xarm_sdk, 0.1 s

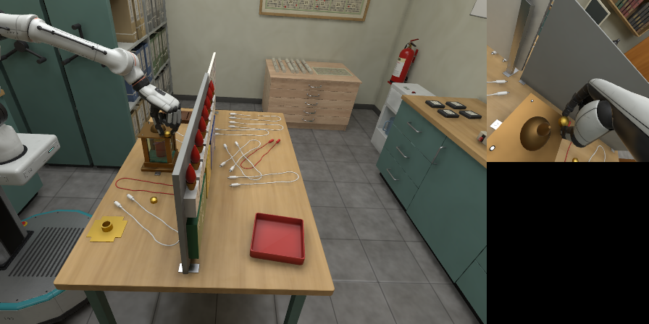R 744 12 193, -3 -9 -100, 100 -1 -3, 8, tips 15 44 176, 27 85 178, 8 62 100, -14 57 89, -30 58 80. Base. Camera 993 -990 753, 5 82 -57, 100 -2 6
arm.set_servo_cartesian([744.0, 12.4, 192.5, -178.5, 5.2, 89.4])
arm.set_gripper_position(49)
arm.move_thumb(14.9, 44.5, 176.4)
arm.move_index(27.5, 85.1, 177.6)
arm.move_middle(8.4, 62.3, 100.2)
arm.move_ring(-14.0, 57.5, 89.1)
arm.move_little(-30.3, 57.8, 80.1)
base.move(0.0, 0.0, 0.0)

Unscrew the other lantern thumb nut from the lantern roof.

arm.set_servo_cartesian([743.8, 12.5, 192.6, -178.4, 5.3, 89.6])
arm.set_gripper_position(0)
arm.move_thumb(11.9, 60.5, 174.4)
arm.move_index(32.5, 71.1, 174.6)
arm.move_middle(8.4, 62.3, 99.4)
arm.move_little(-29.9, 57.9, 80.2)
base.move(0.0, 0.1, 0.0)
